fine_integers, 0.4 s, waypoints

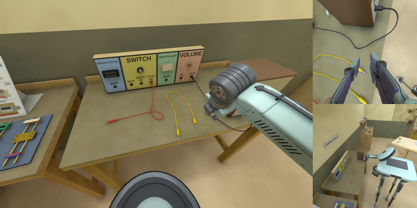R 544 -255 115, 38 -30 -88, -88 -41 -24, 25. Base. Head -2 45. Camera 237 -3 479, 71 -2 -70, -3 -100 0
54354,-25524,11529,24879,-16859,7685,2505,0,0,0,-333,7800

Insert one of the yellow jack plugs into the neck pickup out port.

54318,-19486,10482,28115,-10592,4788,2507,1,-2,0,-318,7792
